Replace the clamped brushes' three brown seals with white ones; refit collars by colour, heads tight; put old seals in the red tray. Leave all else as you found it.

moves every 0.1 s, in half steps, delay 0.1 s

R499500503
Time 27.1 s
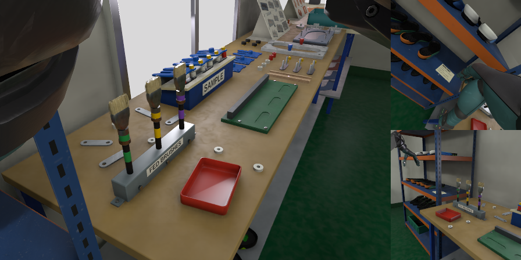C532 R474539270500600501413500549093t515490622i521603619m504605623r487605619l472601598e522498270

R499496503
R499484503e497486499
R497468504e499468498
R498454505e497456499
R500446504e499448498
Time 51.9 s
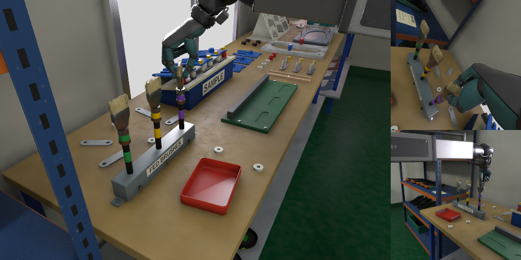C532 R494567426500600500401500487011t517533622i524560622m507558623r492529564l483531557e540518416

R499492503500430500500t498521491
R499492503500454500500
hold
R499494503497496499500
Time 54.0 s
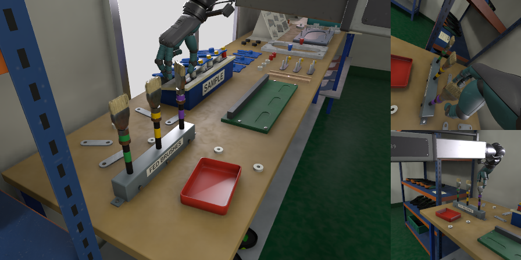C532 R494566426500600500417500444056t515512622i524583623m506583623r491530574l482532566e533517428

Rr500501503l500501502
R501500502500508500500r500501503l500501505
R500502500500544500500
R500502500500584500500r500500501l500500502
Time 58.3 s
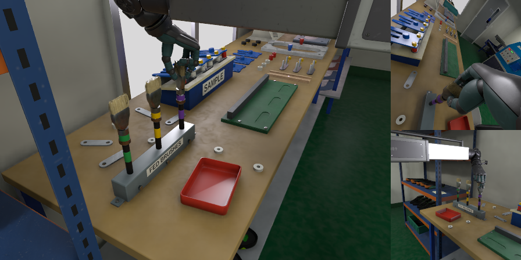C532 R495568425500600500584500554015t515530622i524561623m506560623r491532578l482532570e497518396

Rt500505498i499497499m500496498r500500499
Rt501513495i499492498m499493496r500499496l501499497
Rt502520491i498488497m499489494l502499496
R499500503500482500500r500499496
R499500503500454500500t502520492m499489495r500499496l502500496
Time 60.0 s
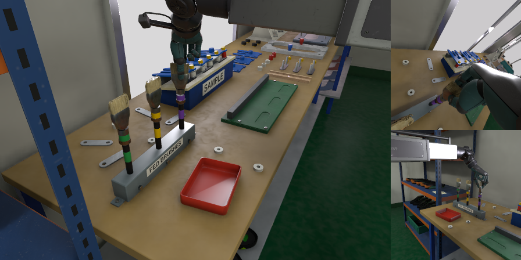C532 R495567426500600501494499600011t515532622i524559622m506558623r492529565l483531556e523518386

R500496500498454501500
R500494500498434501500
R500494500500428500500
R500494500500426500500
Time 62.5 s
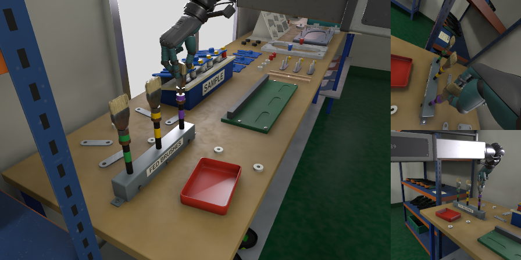C532 R495567426499600500417499444011t515532622i524559622m506558623r492529564l483531556e534517427

R498494501499510498500
R500486500499524498500
R504478507500530500500
R509474516500524500500
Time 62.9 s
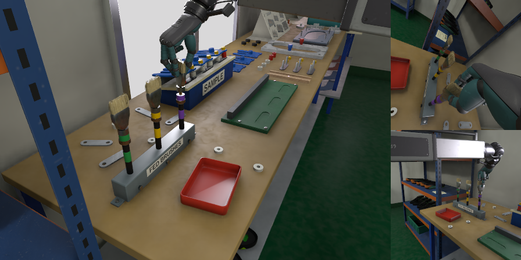C532 R494565426500600500413500451011t515532622i524559622m506558623r492529564l483531556e535516426

R518478538500522500500
R530490563500528500500
R539506579500534500500
R540520581500536500500
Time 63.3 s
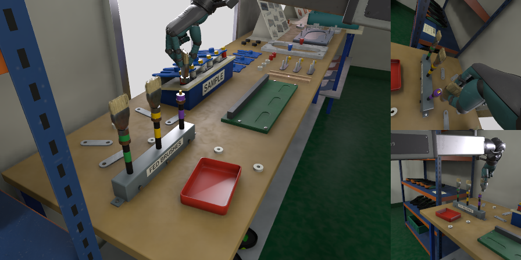C532 R499562435500600499404500471011t515532622i524559622m506558623r492529564l483531556e543513430

R533538569502538499500
R524558553502538499500
R517572536502538499500
R512582523500538500500
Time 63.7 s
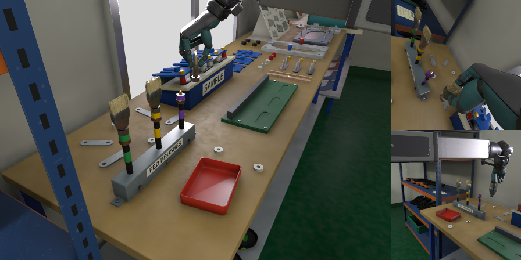C532 R506571448500600499400500497011t515532622i524559622m506558623r492529564l483531556e550523433

R506586511500540500500
R500590504502540499500
R500590500502538499500
R499590498502536499500
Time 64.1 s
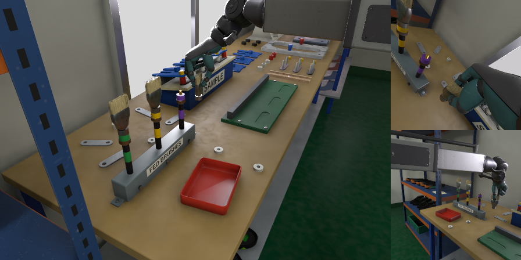C532 R507589451500600499403500525011t515532622i524559622m506558623r492529564l483531556e551538428

R498582496502532499500
R496570497503524501500
R499554498501518502500
R500538500500512500500
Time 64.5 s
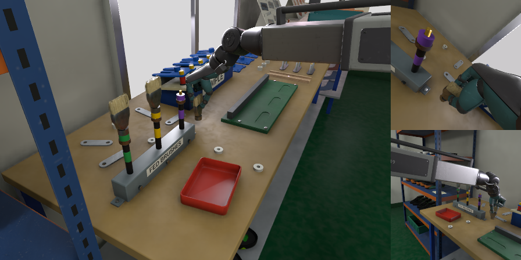C532 R507603450500600500410500543011t515532622i524559622m506558623r492529564l483531556e550548424

R500520500
R500508500500502500500
hold
hold
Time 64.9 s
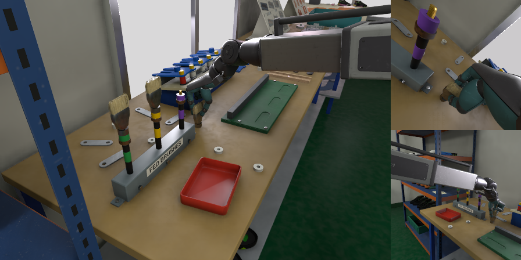C532 R507609450500600500413500548011t515532622i524559622m506558623r492529564l483531556e550553422

R498502501
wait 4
Rt502516494i498493498m500492496
Rt501505499i499498500m500497499r500500499
Rt500499500i500501500m500501500r500500501
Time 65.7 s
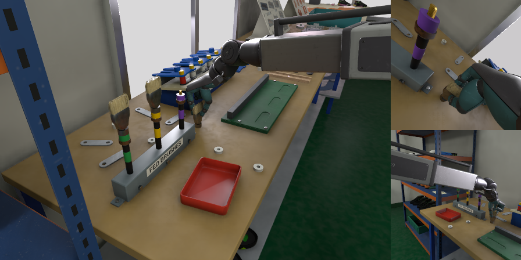C532 R507609450499600500413500549011t515532622i523559622m506558623r492529564l483531556e550553422

Rr499500500
Ri500501500m500501500r500500499
Rt500500499i500501500m500501500r500500499
Rt500497500i500503501m500503500
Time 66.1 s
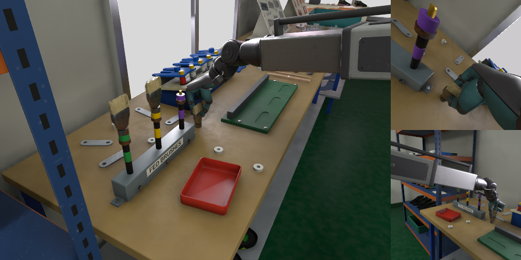C532 R507609450500600500413500549015t515530622i524560622m506560623r492528565l483531557e550553422

Rt500494500i500507501m500508500r500500503l500499504
Rt500492500i500510500m500511499r500501506l500500504
Rt500495500i500508500m500508500l500500509
Rt500499500i500504500m500504500r499503506l500500505
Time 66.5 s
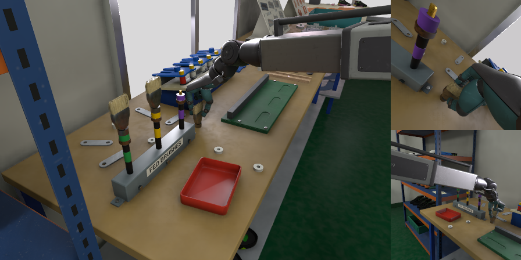C532 R507609450499600500413500549030t515524622i524569624m506569623r492529569l483531560e550553422

Ri500501499r499502507l500501508
Rr499501506
Rl500501505
R500498500
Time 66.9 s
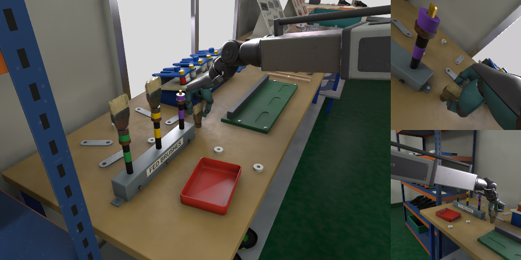C532 R507609450499600500413500549032t515524622i524571623m506571623r491531576l482531568e550553422

R500484500l500501502
R500468500
R496448493
R490434482
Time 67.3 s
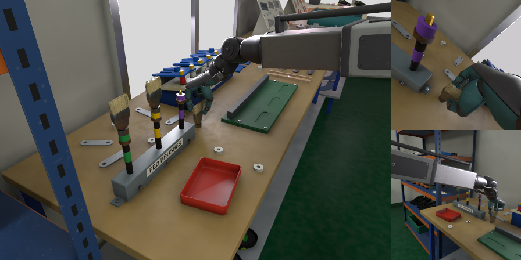C532 R507605450499600500413500549032t515524622i524571623m506571623r491531578l482532570e550548422

R483424464
R476422452
R473424442
R471428438
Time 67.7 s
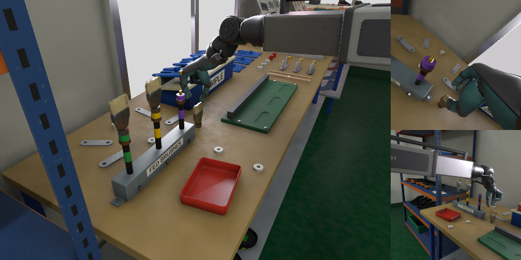C532 R503589442499600500413500549032t515524622i524571623m506571623r491531578l482532570e547534413

R473436442
R474444448
R478456455
R482468462499500498500
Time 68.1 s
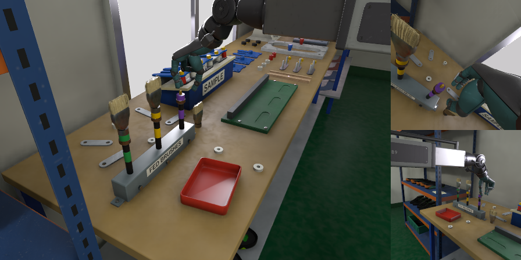C532 R498577431499600500413499549032t515524622i524571623m506571623r491531578l482532570e544526405

R490488478
R495506491
R497512499
R498506501
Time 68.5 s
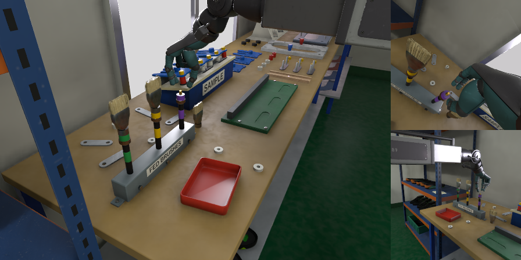C532 R496574426500600500413500549032t515524622i524571623m506571623r491531578l482532570e542524400

hold
hold
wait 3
R498512501
R498522501
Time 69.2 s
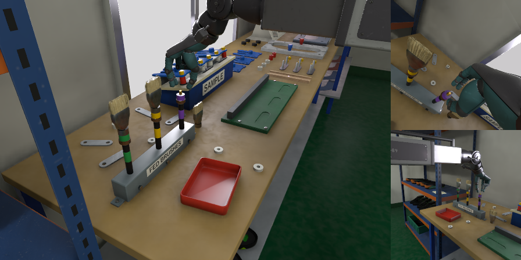C532 R496574426500600500413500549032t515524622i524571623m506571623r491531578l482532570e542524400

R498528501
R499528503
R499526503
R499520503
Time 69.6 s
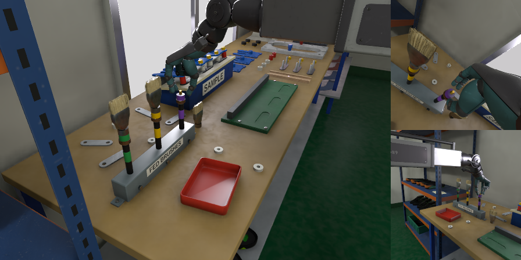C532 R495580426500600500413500549032t515524622i524571623m506571623r491531578l482532570e541529401

R500514500
R500510500
R500506500
hold
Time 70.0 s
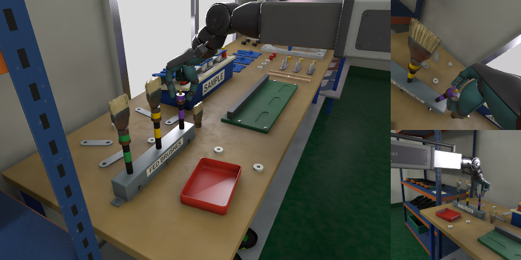C532 R495583426500600500413500549032t515524622i524571623m506571623r491531578l482532570e541531400

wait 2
Rt500503500i500498500m500496500
Rt500505500i500495500m500494500
Ri500495500
Rt500504500m500495500
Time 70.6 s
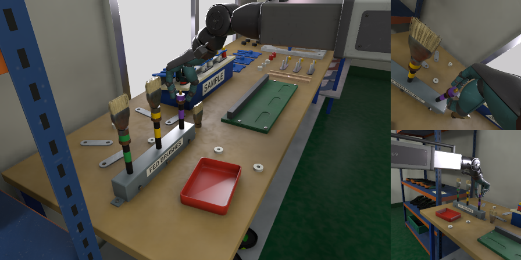C532 R495583425500600500413500549025t515527622i524568623m506567623r491531578l482532570e541531400

Rt500504500i500496500
Rt500504500
Rt500503499i500499500m500497499r500500499
Rt501507497i499497499m500495498r500499496l501500498
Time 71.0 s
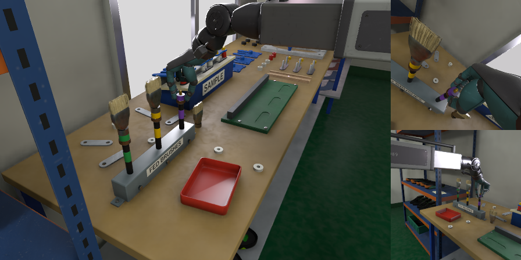C532 R495583425500600500413500549018t515531622i524564623m506563623r491531578l482532570e541531400

Rt501511496i499495498m500493497l501499496
Rt501508498i499495499m500495499r500499496l502499496
Rr500499496l502499496
Rt500508498m499496499r500499496l501500496
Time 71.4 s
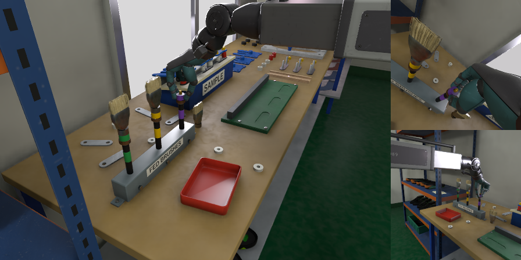C532 R495583425500600500413500549015t516533621i523564622m507561622r491530575l483531566e541531400

Rr500499496l501499496
Rt500510497i500494499m499494498r500499496l501499496
Rr500499496l501500496
R499498503i500493499m500494498r500499496
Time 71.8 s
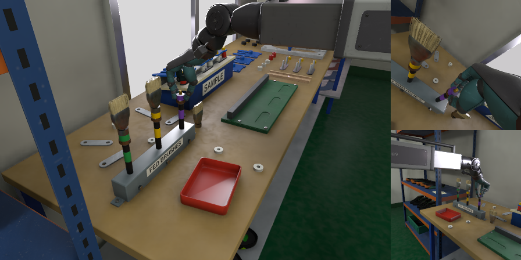C532 R495583425500600500413500549014t515533621i523564623m506561623r492529571l484530561e541531400

R501492502i499494499m500495498r500499496
R501484502t500508498i499496499m500496498r500500496l500500498
R500478500t500506498i499497499m500497498l500500499
R498474501t500504499i500498500m500498499r500501498l500500502
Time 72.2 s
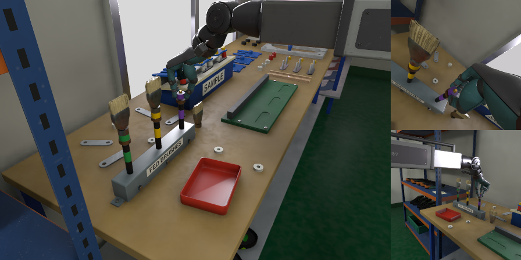C532 R495581426500600500413500549014t515532622i524563623m506561623r492528567l484531558e541529400

R498472501t500503499r500501500l500500504
R501466502r500501502l500500505
R501458502l500500505
R510464506i499499500m500499500r500501502l500501504
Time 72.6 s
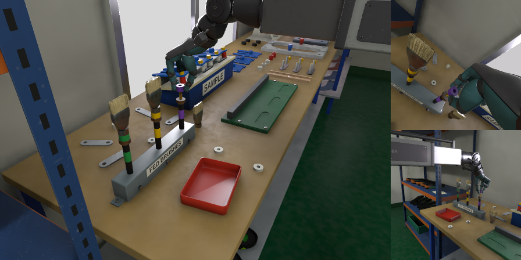C532 R495574425500600500413500549015t515532622i524563623m506561623r492529569l483531560e542523400

R526486511t500502500r500500502l500501504
R545518516l500501504
R562546521r500500502l500500504
R571564525i500499500
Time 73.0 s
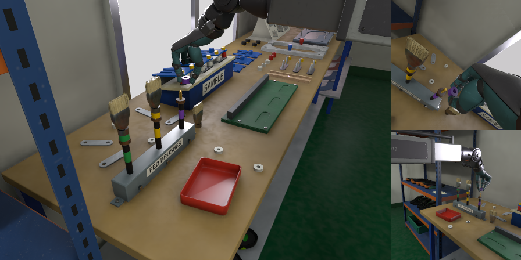C532 R500572427500600500413500549016t515531622i523563623m506561623r492530572l483531564e546522401

R571570525r500501501l500500503
R567574523t500502500r499501501
R564578522l500501502
R556582519r500500501l500501502
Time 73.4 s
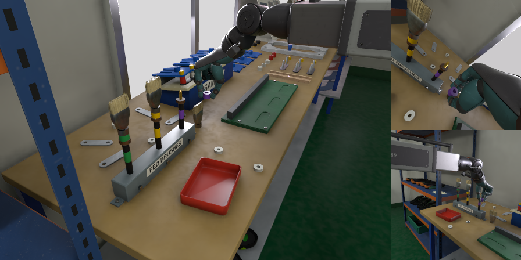C532 R517588432500600500413500549016t515531623i523563623m506561623r492531575l482531567e562537405

R548586517t501502499
R535586513
R518584508
R506574503
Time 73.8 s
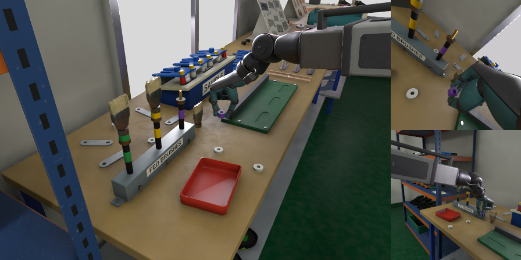C532 R525604435500600500413500549016t515531622i523563623m506561623r492531576l482532568e568548407

R501562502
R500546500
R498534501l500500501
R500520500
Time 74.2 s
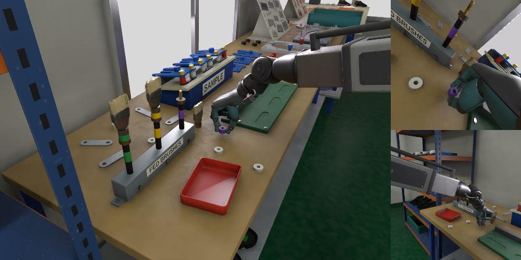C532 R526617436500600500413500549016t515531622i523563623m506561623r492531576l482532568e568559408

R500508500
hold
R498506501t500504499i500498500r500500499l501500499
Rt500505499r500499497l501500498
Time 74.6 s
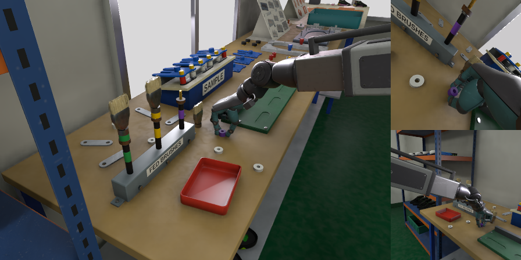C532 R526619436500600500413500549016t515531622i523563623m506561623r492531576l482532568e568561408

Ri500497499m500498499r500499496l501500497
Rr500499496l501500497
Rr500499496
Rt500509497i499496499m500496499r500499496l501500498
